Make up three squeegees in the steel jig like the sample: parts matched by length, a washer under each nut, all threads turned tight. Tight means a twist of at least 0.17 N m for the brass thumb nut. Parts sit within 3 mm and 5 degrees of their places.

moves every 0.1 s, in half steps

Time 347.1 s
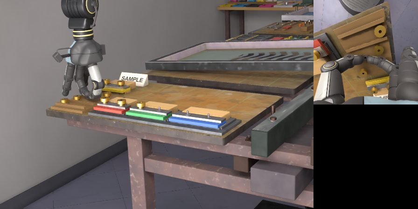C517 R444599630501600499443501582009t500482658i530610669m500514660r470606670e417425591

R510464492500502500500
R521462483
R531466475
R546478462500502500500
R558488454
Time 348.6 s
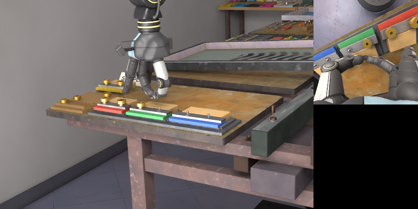C517 R494591587500600498452501588009t500482658i530610669m500514660r470605670e435426560

R583500435e532518468
R584500433501504498500e534520465
R580500435501504498500
R577500438499504497500
R567500445498504499500
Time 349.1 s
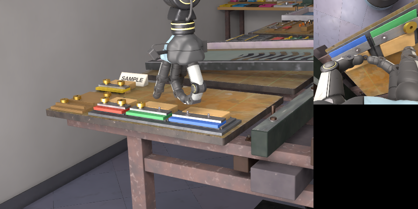C517 R516591570500600499455501589009t500482658i530610669m500514660r470605670e444432551

R559500452
R549500461501502498500
R539502467
R529504476
R520506485
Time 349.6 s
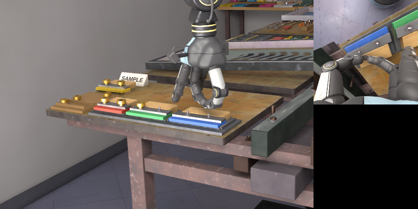C517 R526592561500600499456501590009t500482658i530610669m500514660r470605670e450437545

R510504493
hold
R500500500
R500500500
hold
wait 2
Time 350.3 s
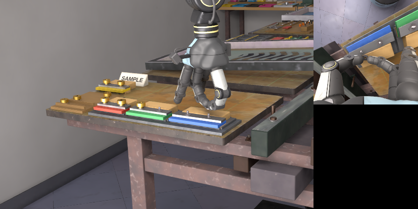C517 R527592560501600499456501590009t500482658i530610669m500514660r470605670e451438545

R498502490
R496506480
R497506479
R497504483
R497502492497500501500
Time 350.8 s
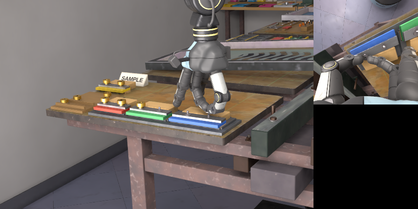C517 R526593556501600499456501590009t500482658i530610669m500514660r470605670e451438543

R499502497
hold
hold
hold
R500500500
hold
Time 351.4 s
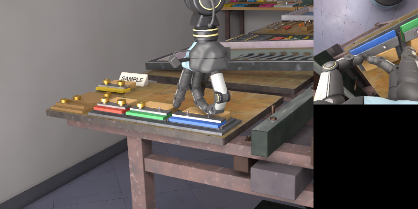C517 R526594556500600498456502590009t500482658i530610669m500514660r470605670e451438543

hold
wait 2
R500502500
R499506502500498500500
R499510502
R500510500
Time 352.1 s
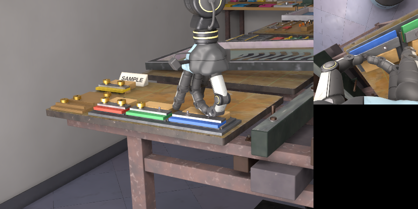C517 R526595557500600498455502589009t500482658i530610669m500514660r470605670e452439543

R498510499
R498508499
hold
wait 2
Rt500502499i500502499m500498499
Rt500500501i500501500m500499500
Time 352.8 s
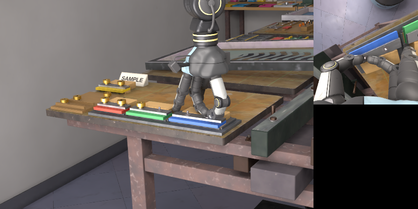C517 R526596556500600498455502589009t500482658i530610669m500514660r470605670e453439543

Rt500499500m500501500
hold
Rt500498500m500502500r500501499
Rt500496500i500508494m500505500r500510494
Rt500497500i500507495r500512492
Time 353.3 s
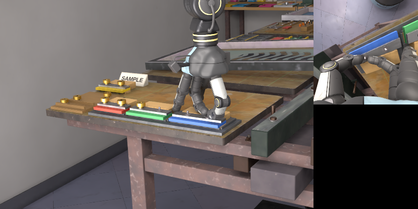C517 R526596556500600498455502589013t500480658i530611668m500516660r470608669e453439543

Ri500506495r500511492
Ri500506495r500509493
Rr500506496
Ri500508493
Ri500509492r500501499
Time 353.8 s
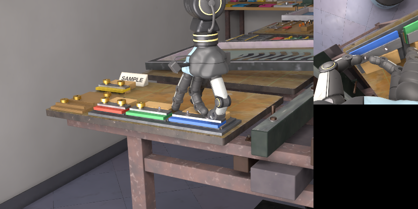C517 R526597556500600498455502589018t500478658i530615665m500519660r470622659e453439544

R499494502i500510491
R499482502503500499500i500513489
R499466502i500513489
R500448500t500501500i500503497r500502499
R501446498i500498502
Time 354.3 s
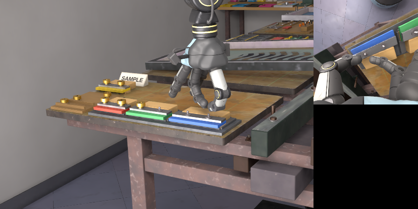C517 R526590557501600499455502589018t500478658i530628654m500519660r470623658e449436542

R500452500i500497503r500501499
R500468500i500498502
Rr500501499
R500498500r500505496
Rr500505496
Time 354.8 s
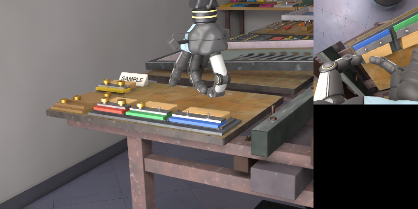C517 R526583556501600499455502589017t500479658i530624657m500519660r470622659e445433542

Rr500502498
Rt500497503m500503503
Rt500483514m500517513r500501499
Rt500459521m500543520
Rt500442516m500558515
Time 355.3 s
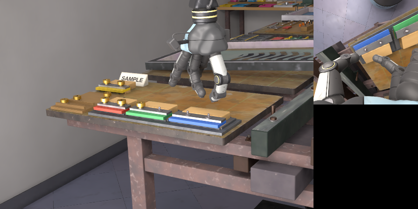C517 R526583556501600499455502589051t500463672i530624657m500538675r470623659e445433542

Rt500448506m500551504
Rt500465497m500531497
Rt500481495
hold
hold
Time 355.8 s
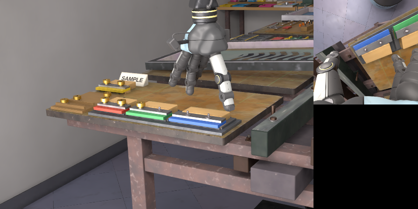C517 R526583556501600499455502589152t500409676i530624657m500590678r470623658e445433542

R490496508504498502500t500502500m500497500r500501499
R476492518507498503500t500506500m500493500
R461494528507496503500t500509500m500491500
R452498537503494503500t500510499m500490499
R449500545499492502500t500510499m500490499r500502498
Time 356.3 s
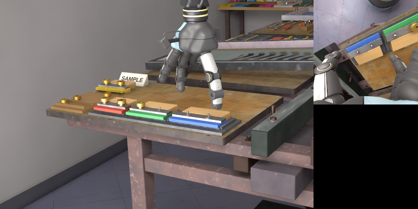C517 R519582562499600503453497588139t500417676i530624657m500579679r470623659e442430541

R447500544500492500500t500508499m500490499
R447498539500492500500t500507500m500490500
R447498539500492500500t500506500m500490500
R447500544500490500500t500507500m500489500
R449500545502490501500t500508500m500489500
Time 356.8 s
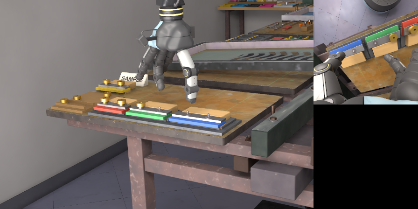C517 R505582574499600502446498584111t500428676i530624657m500563678r470622660e435425547

R449498540501490503500t500508500m500488500
R449500540499488502500t500508500m500488500
R448500542500488500500t500508500m500488500
R447500544500488500500t500509499m500489500
R449498540502488501500t500509499m500489500e477488522
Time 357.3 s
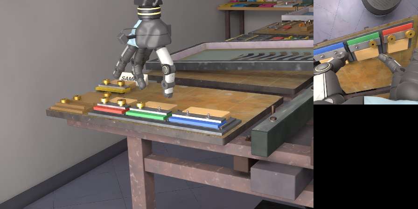C517 R491582585499600502437498578083t500439676i530624657m500546678r470622660e429422551

R448498542502488501500t500510500m500489500e477488522
R446500541499488502500t500510500m500488500e479490517
R449500540499488502500t500510500m500488500e482492516
R450500543500488500500t500511500m500495500
R447500544500488500500t500511500m500496500
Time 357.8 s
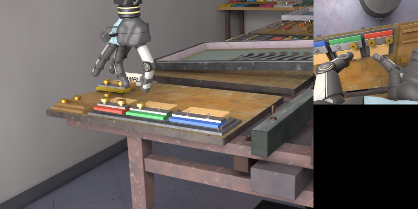C517 R477582597498600502429498570053t500453676i530624657m500530678r470622660e423419557

R446500541502488501500t500512500m500497500
R449498540502488501500t500512500
R449498540500488500500t500508500m500500501
R448500542499488502500t500502500i500498502m500494499r500501499
R448502542501488503500t500501500i500501500m500499500r500503497
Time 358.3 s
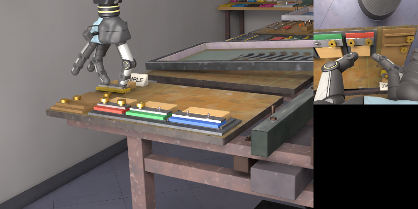C517 R463582608498600501421498562037t500466676i530624657m500527678r470622660e418417562

R449500540502488501500t500503500
R448500542500488500500t500502500i500499500m500499500r500503497
R448502542500490500500t500504499i500496504m500495498r500499500
R448506542500490500500t500502500i500501499m500501500r500504497
R449510540502490501500t500502500i500505496r500503497
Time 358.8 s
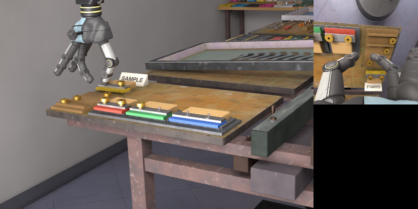C517 R450582619498600501415498553030t500469675i530621660m500523677r470618663e414417567

R449516540502492501500i500503497m500504501r500503497
R451522539499492502500i500501499r500505496
R453530536499492502500i500501499r500503497
R457532535502494501500i500503497r500506494
R465528528502496501500
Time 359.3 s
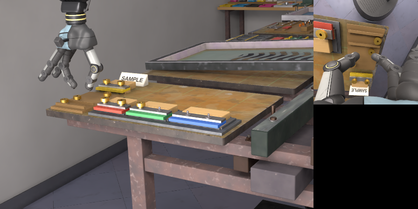C517 R437589630498600501412497547033t500470676i530623659m500527678r470619662e415419577

R473522521500496500500r500503497
R486512511
Rr500503497
Rr500503497
Rr500504496
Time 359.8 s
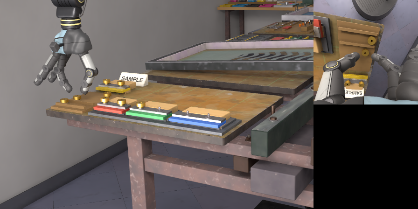C517 R433592633498600501411498546033t500470676i530622659m500527678r470616664e416421581

hold
Rr500506495
hold
hold
R500502500r500505496
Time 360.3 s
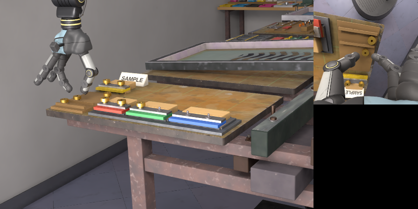C517 R433592633498600501411497546033t500470676i530622659m500527678r470618663e416421581

R498508499r500505496
R500512500500498500500r500505496
R500512500r500504496
R500510500
R500510500
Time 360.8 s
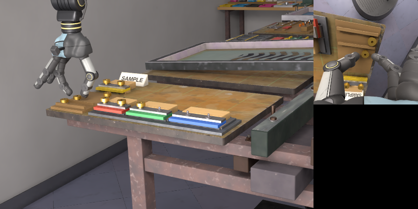C517 R433595633498600501411497545033t500470676i530622659m500527678r470624658e417422583

R501512498
R501512498
R500510500
R500510500
hold
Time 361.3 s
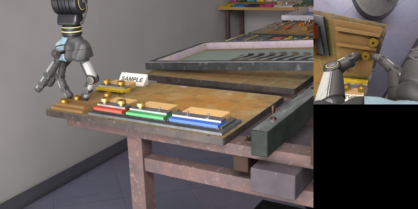C517 R434597633498600501411498545032t500471675i530622659m500527678r470624657e419424585

R500500500
Rt500500501
R500500500
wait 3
Rt500503500i500503497m500498500
Rt500505500m500496500
Rt500505500m500496500
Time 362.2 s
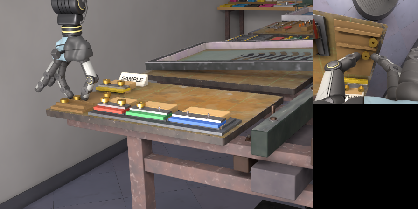C517 R434597633498600501411498545028t500473676i530622660m500524678r470624657e419424585

Rt500505500i500503497m500496500
Rt500505500m500496500
Rt500505500m500496500
Rt500501500m500499500
Rt500503498i500501499m500496498r500496503
Ri500499501r500493506
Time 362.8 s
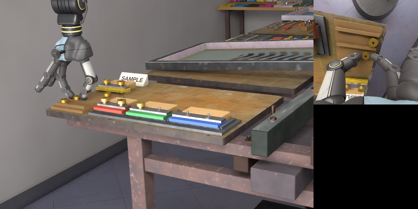C517 R434597633498600501411498545021t500477676i530621661m500521678r470623658e419424585

Rt500504499i500497502m500494499r500493506
Ri500497502m500495499r500494505
Ri500497502r500492506
Ri500494504r500492505
R500498500i500494505r500493504
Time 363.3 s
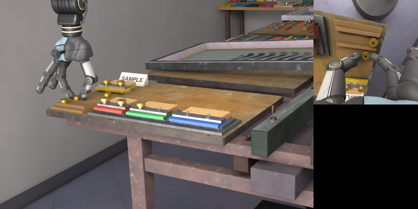C517 R433597633498600501411498545019t500478676i530615665m500520678r470612667e419424585

R501488498i500494504r500496503
R502478496
R505468494502498501500i500501499
R510462492500494500500i500499500
R518462484500490500500
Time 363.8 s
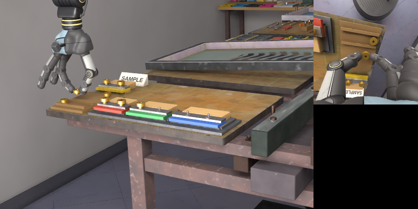C517 R435591632498600501410497543019t500478676i530610668m500520678r470608669e416420579

R527468475500488500500
R541476464500486500500
R551484455500482500500
R561494449500478500500
R566498442500474500500
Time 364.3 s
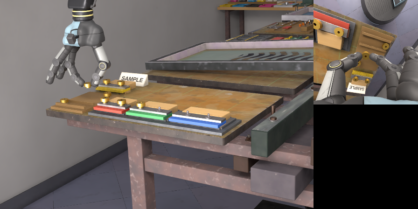C517 R446585621498600501404497529019t500478676i530608669m500520678r470608670e418418567

R567500440500472500500
R567500440500470500500
R567502440500468500500
R569500441500468500500
R570500439499468497500
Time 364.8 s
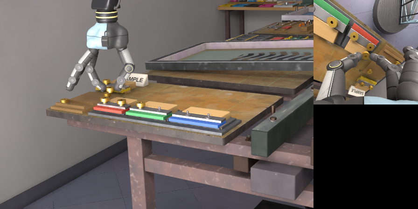C517 R464585605496600501400496500019t500478676i530608669m500520678r470608670e426421554

R567500440499468497500
R567500440501468498500e523512460
R569500441500470500500e523512460
R566500442498474499500e524516458
R563500445499476497500e522516457
